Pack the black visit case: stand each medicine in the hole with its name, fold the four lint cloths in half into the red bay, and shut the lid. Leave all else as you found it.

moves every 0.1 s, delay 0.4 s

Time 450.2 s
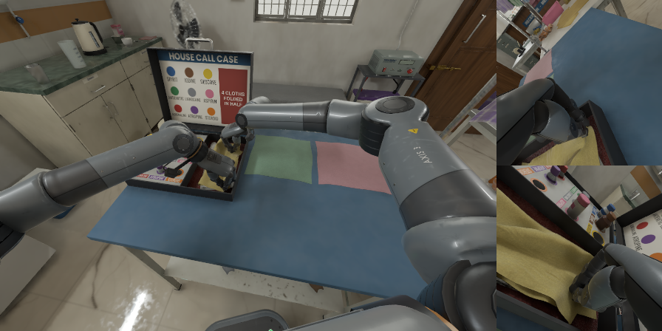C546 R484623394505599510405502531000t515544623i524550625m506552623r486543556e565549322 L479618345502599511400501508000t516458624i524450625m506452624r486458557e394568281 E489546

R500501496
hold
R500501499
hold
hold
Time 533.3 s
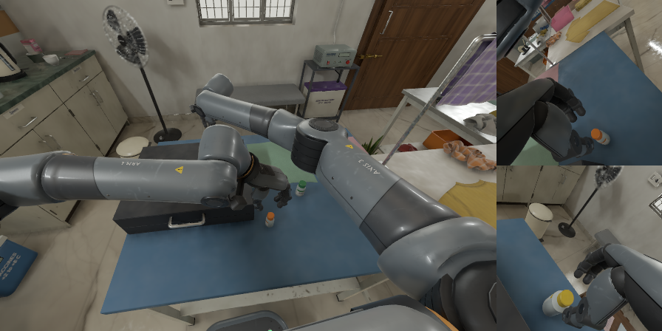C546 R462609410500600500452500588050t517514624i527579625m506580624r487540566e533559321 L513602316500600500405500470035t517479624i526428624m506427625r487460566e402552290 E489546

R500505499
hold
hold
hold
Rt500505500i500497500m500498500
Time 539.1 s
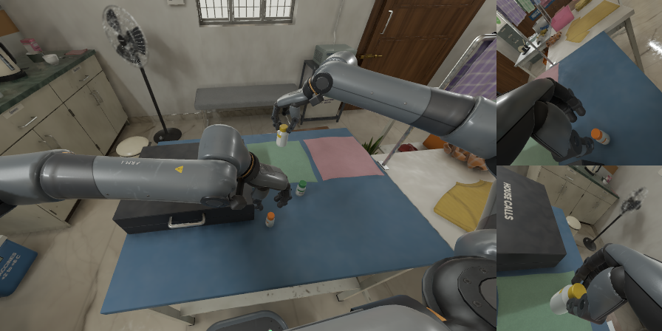C546 R530587380500600500421500561020t517528623i525564625m506563624r486543557e606546296 L513602316500600500405500470035t517479624i526428624m506427625r487460566e402551290 E489546

R500487500e500488500 L500487500e500487500
R500482499e500484500 L500482499e500483500
R500477499e500483500 L500478499e500481500
R500479500e500483500 L500480500e500482500
R500482500e500482500 L500482500e500483500
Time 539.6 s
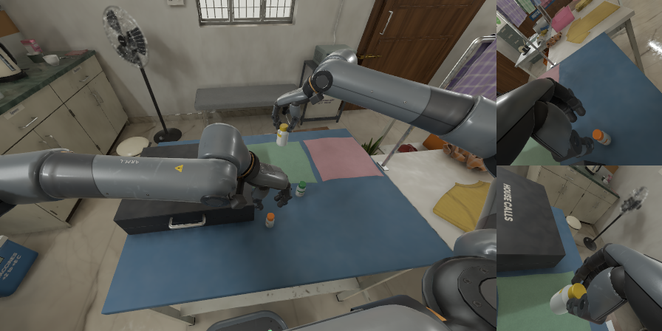C546 R530587380500600500421500561020t517528623i525564625m506563624r486543557e606547297 L513601316500600500405500470035t517479624i526428624m506427625r487460566e402551290 E489546

R500482500e500482500 L500483500e500483500
R500482500e500482500 L500483500e500482500
R500483500e500482500 L500483500e500482500
R500481500e500482500 L500481500e500482500
R500481500e500482500 L500481499e500482500
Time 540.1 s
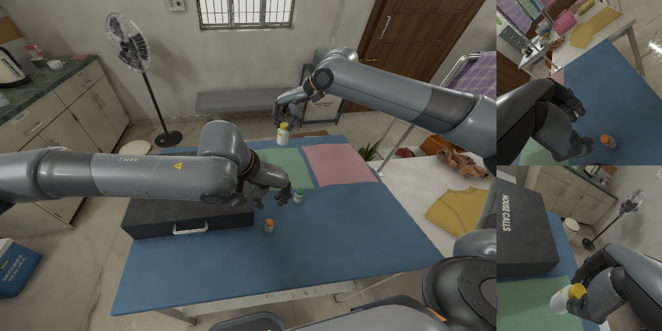C546 R530586380500600500421500561020t517528623i525564625m506563624r486543557e606547297 L513600316500600500405500470035t517479624i526428624m506427625r487460566e402551290 E489546

R499482499e500482500 L500482499e500482500
R499482499e501482500 L499482500e500482500
R500480500e501480500 L499480500e500480500
R500479500e500479500 L500479500e500478501
R500478500e500479500 L500479499e500479501
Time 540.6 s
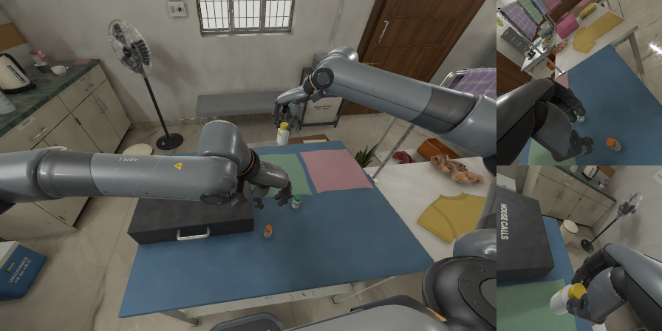C546 R530586380500600500421500561020t517528623i525564625m506563624r486543557e606547297 L513600316500600500405500470035t517479624i526428624m506427625r487460566e402551290 E489546

R500478500e500479500 L500479499e500479501
R500478500e501478499 L500478500e500479500
R500478499e501478499 L500478500e500479500
R500477499e501477499 L500478500e500478500
R500477500e500477500 L500478499e500478500
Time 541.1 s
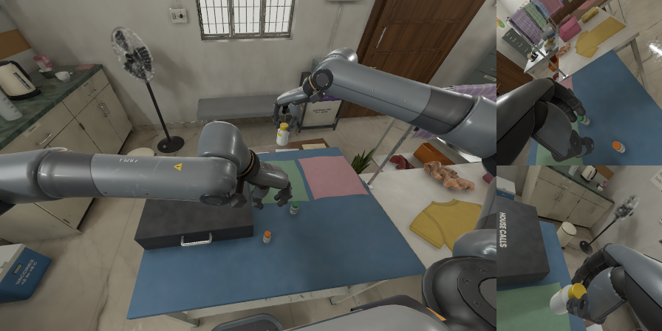C546 R530586380500600500421500561020t517528623i525564625m506563624r486543557e606547297 L513600316500600500405500470035t517479624i526428624m506427625r487460566e402551290 E489546

R500477500e500478500 L500478499e500478500
R500480500e500479500 L500480500e500479500
R500484500e501480499 L500484500e500481500
R500489500e501485499 L500489500e500486500
R499494499 L500495500
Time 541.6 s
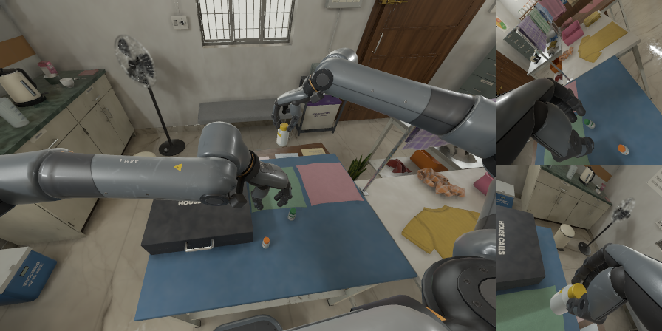C546 R530586380500600500421500561020t517528623i525564625m506563624r486543557e606547297 L513600316500600500405500470035t517479624i526428624m506427625r487460566e402552290 E489546

hold
R500499500
hold
hold
L499500499t500499500i500499500m500501500
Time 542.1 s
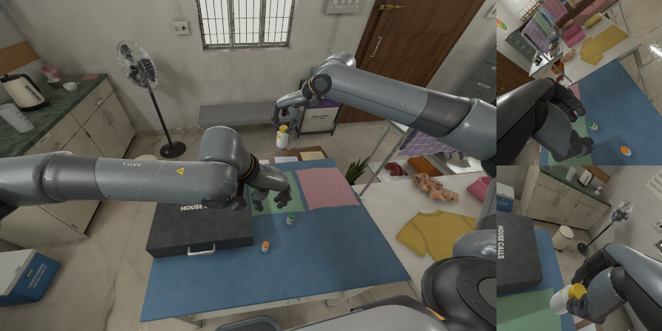C546 R530588380500600500421500561020t517528623i525564625m506563624r486543557e606547297 L513603317500600500405500470035t517479624i526428624m506427625r487460566e402551290 E489546

L496505496499497501500t500498500
L492512494498493502500t500494499i500501500m500502499r500500499
L488517492497489503500t500498500m500502500r500500501
L485521489497486504500t500498500i500500501m500501500
L484523488497485505500t500495499i500502500m500503500r500500499
L485523488496486505500t500501500i500499500m500499500r500499500
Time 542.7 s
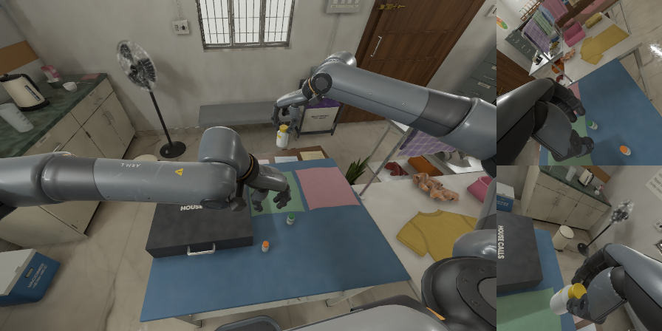C546 R530588380500600500421500561020t517528623i525564625m506563624r486543557e606547297 L512603316499600500405499468035t517478624i526427624m506428625r487460566e401552289 E489546

L486523489496486505500t500497500i500503500m500502500r500500499
L485523490497485505500t500503500i500502500m500500501r500500501
L485523489497486505500t500502500
L484523489497486505500
L484523489497486505500
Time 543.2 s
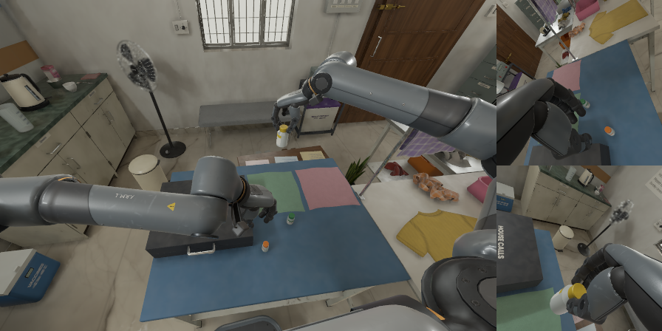C546 R530588380500600500421500561020t517528623i525564625m506563624r486543557e606547297 L504615310493599492417490446027t517473623i526429624m506431624r487460566e398558286 E489546

L484523490497486504500m500500499
L484521492500487503500e494510492
L484518494503488502500
L486515495508490499500
L488513495512492498500
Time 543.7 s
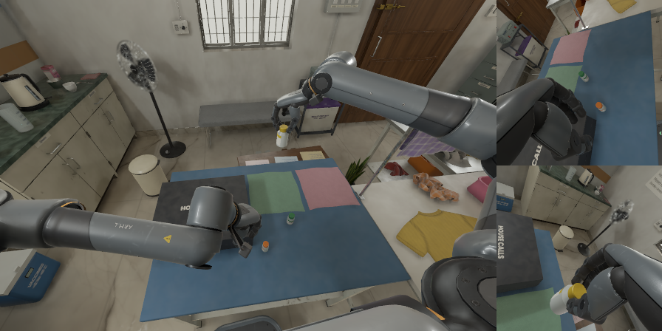C546 R530588380500600500421500561020t517528623i525564625m506563624r486543557e606547297 L495628304487598483436479426029t517476623i526430625m506431625r487460567e395566283 E489546

L488512495513493497500
L487512496513493497500
L487513497514493497500
L487513498514492497500
L487513498513492497500
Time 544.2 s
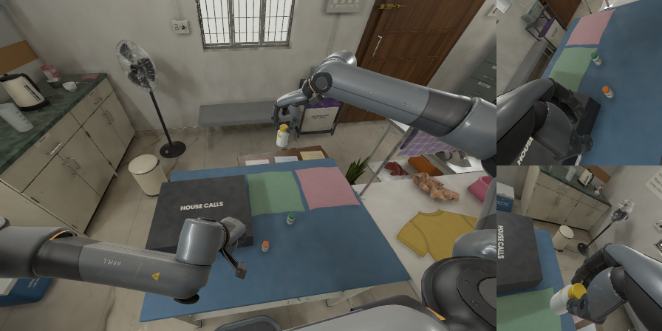C546 R530588380500600500421500561020t517528623i525564625m506563624r486543557e606547297 L487638301490599490454487412029t517476623i526430625m506431624r487460567e390573275 E489546

L487513498513493498500e496512482
L487513498514493498500e497511483
L487512498514492497500e498513482
L487513498514492497500e499513483
L488513498514493497500
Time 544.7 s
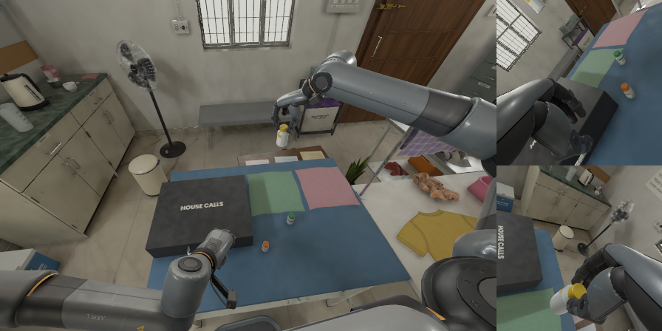C546 R530588380500600500421500561020t517528623i525564625m506563624r486543557e606547297 L480644301496599515467513406029t517476623i526430625m506431624r487460567e385582262 E489546

L488513498513493497500
L487513498513492497500
L487513498514492498500
L488514499514493498500
L488514499513493497500
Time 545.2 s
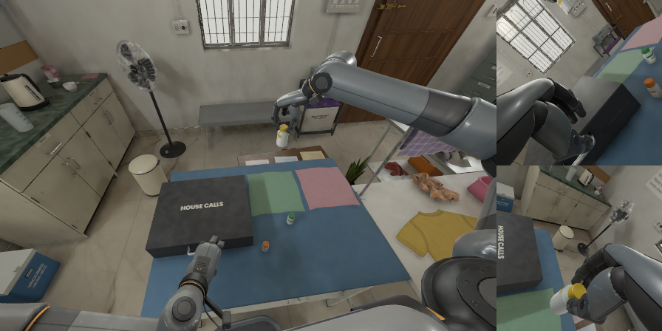C546 R530588380500600500421500561020t517528623i525564625m506563624r486543557e606547297 L473652300497592540482539410029t517476623i526430625m506431624r487460567e384589253 E489546

L487513498513492497500e509514495
L488513498513492497500
L488513498513493498500
L491510499510495499500
L495507499506496499500
